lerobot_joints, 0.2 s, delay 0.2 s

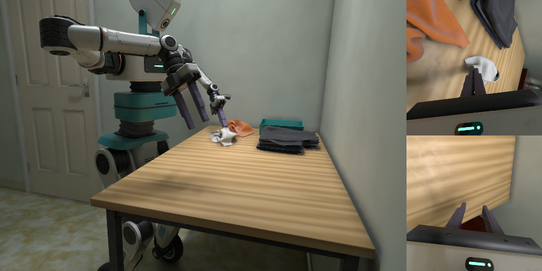R joints 103 54 -98 124 -111 78 -17, 498 -207 979, 50 0 -87, 87 1 50, 50. L joints 69 137 -118 128 143 -28 -7, 212 416 844, 59 -37 -72, 61 -38 70, 3. Torso joints 345. Base. Camera 997 -857 1120, -58 79 -22, 80 59 2
{"right_j1.pos": 103.4, "right_j2.pos": 53.9, "right_j3.pos": -98.5, "right_j4.pos": 123.9, "right_j5.pos": -110.8, "right_j6.pos": 77.7, "right_j7.pos": -17.3, "right_grip.pos": 39, "left_j1.pos": 69.4, "left_j2.pos": 137.1, "left_j3.pos": -118.3, "left_j4.pos": 128.1, "left_j5.pos": 143.4, "left_j6.pos": -27.6, "left_j7.pos": -6.6, "left_grip.pos": 2, "t1.pos": 344.5, "forward.pos": 0.0, "left.pos": 0.0, "turn_left.pos": 0.0}

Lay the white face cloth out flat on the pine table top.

{"right_j1.pos": 103.4, "right_j2.pos": 53.9, "right_j3.pos": -98.5, "right_j4.pos": 123.9, "right_j5.pos": -110.8, "right_j6.pos": 77.7, "right_j7.pos": -17.3, "right_grip.pos": 39, "left_j1.pos": 64.5, "left_j2.pos": 136.0, "left_j3.pos": -109.9, "left_j4.pos": 130.0, "left_j5.pos": 143.6, "left_j6.pos": -28.2, "left_j7.pos": -1.1, "left_grip.pos": 4, "t1.pos": 344.6, "forward.pos": 0.0, "left.pos": 0.0, "turn_left.pos": 0.0}
